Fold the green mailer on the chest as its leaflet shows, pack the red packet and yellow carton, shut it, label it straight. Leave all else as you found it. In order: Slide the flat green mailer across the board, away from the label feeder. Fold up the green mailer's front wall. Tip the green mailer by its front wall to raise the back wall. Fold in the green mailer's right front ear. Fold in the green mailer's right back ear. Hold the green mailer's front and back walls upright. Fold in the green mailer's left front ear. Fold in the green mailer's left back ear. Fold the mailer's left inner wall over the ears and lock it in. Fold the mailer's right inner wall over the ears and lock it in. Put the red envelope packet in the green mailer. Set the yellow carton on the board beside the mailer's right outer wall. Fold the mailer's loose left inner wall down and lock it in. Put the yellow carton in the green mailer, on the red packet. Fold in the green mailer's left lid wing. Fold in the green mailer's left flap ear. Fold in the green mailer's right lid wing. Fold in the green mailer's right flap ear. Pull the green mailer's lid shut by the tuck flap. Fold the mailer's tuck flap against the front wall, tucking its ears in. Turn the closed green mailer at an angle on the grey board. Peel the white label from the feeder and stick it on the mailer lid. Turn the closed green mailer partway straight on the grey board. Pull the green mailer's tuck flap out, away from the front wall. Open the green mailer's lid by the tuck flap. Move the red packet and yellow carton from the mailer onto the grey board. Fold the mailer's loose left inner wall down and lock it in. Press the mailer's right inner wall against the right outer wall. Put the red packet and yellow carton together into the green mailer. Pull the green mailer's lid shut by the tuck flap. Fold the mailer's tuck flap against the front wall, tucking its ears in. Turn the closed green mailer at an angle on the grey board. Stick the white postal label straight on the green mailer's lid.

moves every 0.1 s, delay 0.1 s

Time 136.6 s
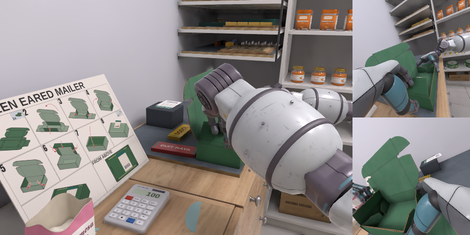C519 R554597493463544418409501542119t517483649i531637649m509633652e712584523 L536579445518593532514530406049t522478653i530409654m506407654e587566312

Rt501515504i499485505m500495501 L509510510508511512500t500499500m500501500
Rt497505501i500495502m500498500 L504510509504510510500t500499500m500501500
Rt500500499i500501500m500501500 L501509507500509507500
Rt499500500 L499507506498508506500i500499500
Rt499499499i500499500m500501499 L498508505497508506500i501500500
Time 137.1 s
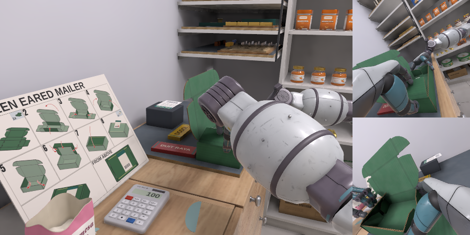C519 R554597493463544418409501542119t518481648i531640648m509634651e712584523 L538583449508593537492538408053t522478653i530403655m506406654e588568315

L498508506497508506500
L499508506497508506500t500498500i500501500m500501500
L499506504495507506500t500496500i500505500m500504500
L499505503492505506500
L499505502490504506500i500505500
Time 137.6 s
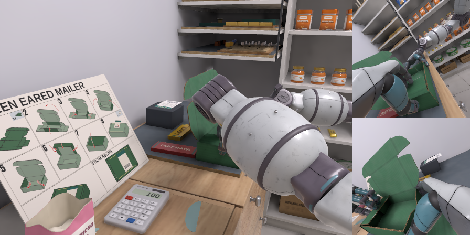C519 R554597493463544418409500542119t518480647i531640648m509635651e712584522 L537587451503595531476530408048t522475653i530406655m506409654e583566319

Rt498501500i500498501 L499505502490504505500t500498500i500501500m500500501
L499505502490504505500t500491498i499505499m500503500
Ri499497501 L499504502491504505500t501484497i499509498m500505499
L500504501494502504500
Lt499507502i500498501m500499501
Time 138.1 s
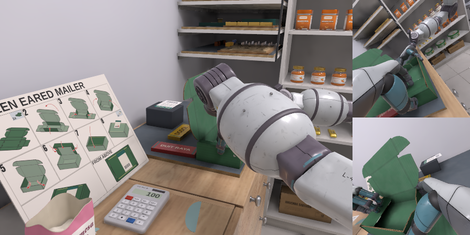C519 R554597493463544418409500542119t518480647i531639648m509635651e712584522 L537589452495599515467513406033t522466652i529414654m506412654e577563323

Rt498501500i500497501 L500501500t499510501i501496501
Lt499511501i501495501
Lt500504501m500498501
Lt500499500i500500501
Rt498501500 L500502501498502501500t500495500i500503500m501500500
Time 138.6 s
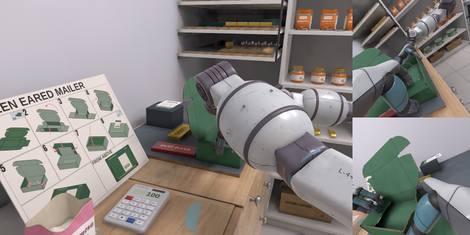C519 R554597493463544418409500542119t517480647i531638648m509635651e712584522 L537589452494599514467512406046t521476654i530410655m506410655e577563323

L500505502494504504500t501493499m500503499
L499507503491506506500t500493499
L498507503490507507500
Rt496497498i500502498m500504498 L498507502491506505500t500496500i500503500m500503500
Rt502491495i500507494m499509494 L499507500494503503500t500497500
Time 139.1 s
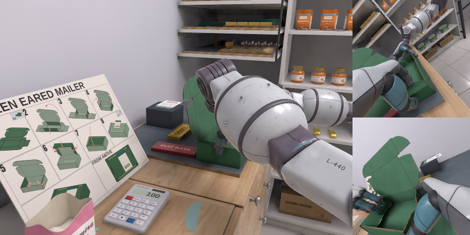C519 R554597493463544418409501542119t517480647i531638648m509635650e712584522 L536591452487599504459498409035t522468653i530413654m506412654e571560329

Rt502489494i499510493m498510494 L499507498496501502500
Rt503490494m498507496 L498507497497500502500t500496499i500503499m500502500
Rt502495495i499503499 L498506497m500503500
Rt502499500i500499502 L499505498
Rt503500500 L499504498499499500500t500497500i500502500
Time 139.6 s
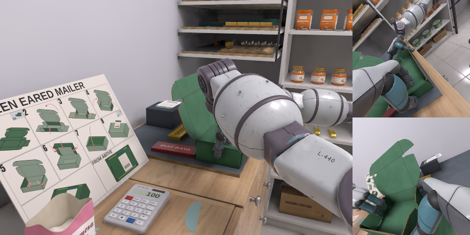C519 R554597493463544418409500542119t517470641i530648641m507646644e712584522 L535594451484599498457491410028t522464652i530416654m506416654e571560329

Rt505500501i500498502m499501500 Lt500497499i500502500
L499503499499500500500t500496499i500503500m500501500
Ri500498501 L500503499t500495499i500504500m500502500
L500503499499500501500t501494499
L500503499t501493499i499504499m500503499
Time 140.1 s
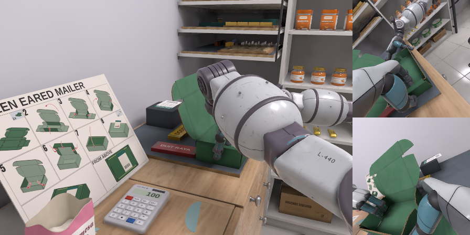C519 R554597493463544418409500542119t521469642i530646643m506646644e712584522 L535595450484599497458490410023t521462652i530419654m506418654e571560329

Ri501499500 Lt501492499i499505499m500503499
L500503499499500500500t501492498i500505499m500503499
Lt501491498i500506499m500503500
Rt500501500 L500503500499500500500t501490498i500506499m500503500
L500503501t501490498i500506499m500503500
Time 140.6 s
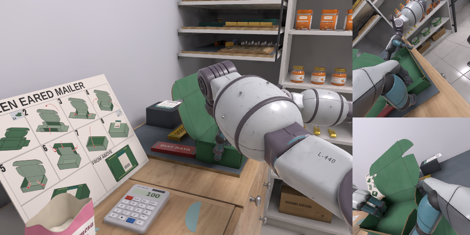C519 R554597493463544418409500542119t521469642i530645643m506646644e712584522 L535596450483598495458488410015t522458651i530423653m506422653e571559329

L500503501499500500500t501489497i500506498m500503499
Lt501488496i500506498m500504499
L501502501t501488496i500506498
Lt501487496i500507498m500503499
Lm500503499
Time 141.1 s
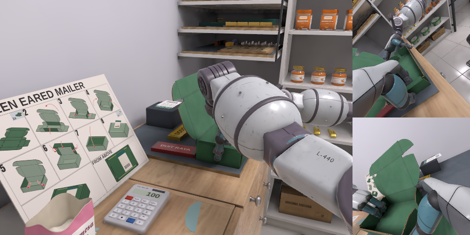C519 R554597493463544418409500542119t521470642i530646643m506646644e712584522 L534596450483598494458487410009t521455651i530426653m506425653e570559329

Lt502485495i500508498m500504499
Rt500499500i500500501 Lt502484495i500509498
L501502502500500501500t502483494m501505498
Lt502482494i499510497m501506498
L502502502499500500500t502480493i499511496
L502502502497500501500t502479493m500506498
L502503503494499503500t503478492i500512496m500507497
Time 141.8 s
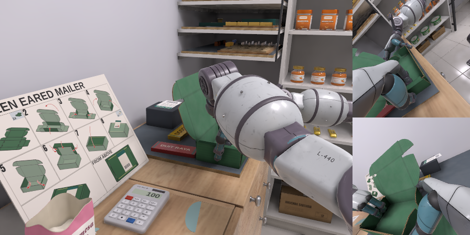C519 R554597493462544418409500542119t521469642i530647643m506646644e712584522 L535596450482598493459486410008t521455651i529427653m506426653e570559330

Ri501498501 L502503504491498505500
Ri501498500 L502503504489498505500t503476491i500513495
Ri501497502m500496503 L501504504488498505500
Ri500498501m500495504 L501504504489499505500t504474490
Ri500499500m500494504 L501504503489499505500
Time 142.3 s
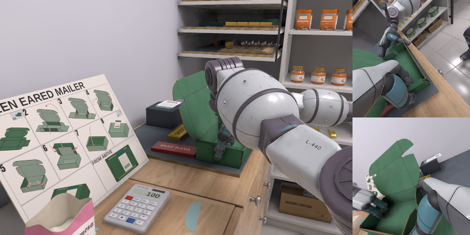C519 R554597493462544418409500542119t521469642i530646644m506645646e712584522 L535596450475594477463468413008t521457652i530429652m506428652e566557338

Rt500501500i500498501m500497501 L501504503490498505500
Rt500509504i500493504m500498500 L501504502491498504500
Rt501519507i500486506m500495500 L500504501
Rt501527509i500480507m500492501 Li500511496
hold
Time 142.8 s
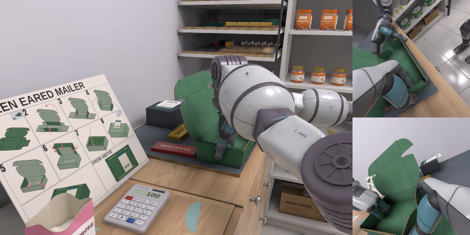C519 R554597493462544418409500542119t521476645i529641646m506638648e712584522 L535596451470589467466457416010t522458652i530429652m506427652e564557342

Rt501522506i500484505m500494502
Ri500487504m500494502 L500503501
Rt501518504m500494502 Lt503474490i499510497
Rt501520504i500486505m500493502 L500502500500500500500t501487496i500505499m500503499
Rt501519504 L499500499504501498500t500501500i501500500m500500501
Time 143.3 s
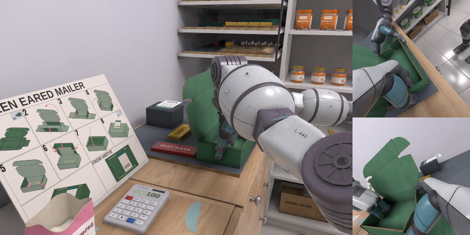C519 R554597494463544418409500542119t521484648i530635648m506634650e712584523 L535596451470590467466458416010t522458652i530428653m506427652e564557341

Rt501515503i499487505 L499498498507501497500i500499500m500499500
Rt500512503i499490504m500494502 L499497498508501496500m500498500
Rt500508501i499492503m500496501 L499496498509501495500t500500499i500499500
Rt499505501i499493503m500497501 L499495498510502495500t500498500
Rt499502500i500495502m500498501 L499492497511502495500t500500499i500499500m500499500
